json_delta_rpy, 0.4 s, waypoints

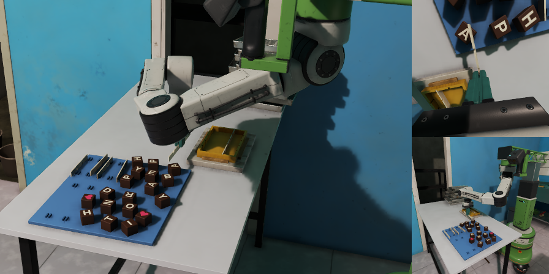R 685 -135 73, 0 -2 -100, 100 -6 0, 1. Base. Camera 289 1256 811, 20 -87 -45, -97 -24 4

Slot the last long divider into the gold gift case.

{"arm": {"position": {"x": -71.3, "y": -93.6, "z": -2.0}, "rotation": {"roll": -0.2, "pitch": -0.1, "yaw": 2.5}, "grip": 0.00}, "base": {"forward": -0.1, "left": 0.0, "turn_left": 0.0}}
